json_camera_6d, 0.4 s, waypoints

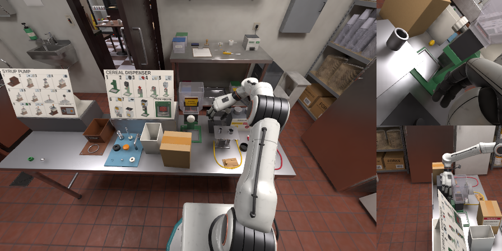R 205 -50 965, -6 56 83, -99 7 -11, 46, tips 21 33 177, 33 100 178, 9 100 178, -14 57 94, -31 56 85. Base. Camera 778, 0 -68 -73
{"arm": {"position": [0.205, -0.050, 0.965], "rotation": [0.120, 0.825, -0.552, -0.991, 0.068, -0.115], "gripper": 0.046, "thumb": [0.021, 0.033, 0.177], "index": [0.033, 0.100, 0.178], "middle": [0.009, 0.100, 0.178], "ring": [-0.014, 0.057, 0.094], "little": [-0.031, 0.056, 0.085]}, "base": [0.000, 0.000, 0.000]}

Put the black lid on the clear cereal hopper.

{"arm": {"position": [0.208, -0.010, 1.023], "rotation": [0.149, 0.824, -0.546, -0.987, 0.088, -0.135], "gripper": 0.046, "thumb": [0.021, 0.033, 0.177], "index": [0.033, 0.100, 0.178], "middle": [0.009, 0.100, 0.177], "ring": [-0.014, 0.057, 0.094], "little": [-0.030, 0.056, 0.084]}, "base": [0.000, 0.000, 0.000]}
